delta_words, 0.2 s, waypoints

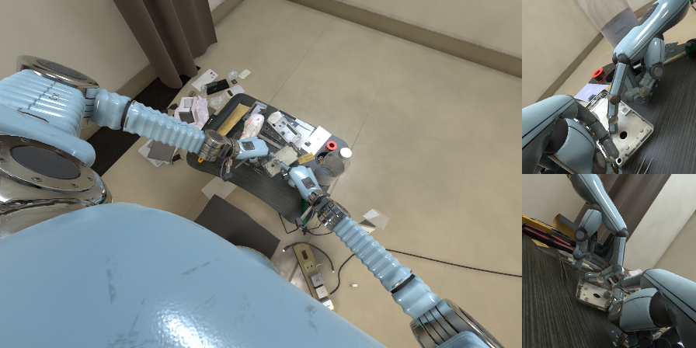R 103 653 238, -18 97 15, -36 -21 91, 0, tips 34 119 86, 32 167 127, 6 63 69, -9 58 62, -21 58 56. L 0 626 295, -7 100 -3, -92 -7 -38, 0, tips 17 -75 126, 20 -104 128, 4 -69 81, -9 -63 72, -21 -61 63. Camera 925, 0 93 36, 100 0 0

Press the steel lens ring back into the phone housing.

R right 4 down 15 near 4 tipnear 4 cw 1 tipright 2t500500501i496483509m500500500r500500501l501500500 L left 1 down 5 away 2 tipaway 0 open 1t499500500i500500500m501500500r499500500l501500500
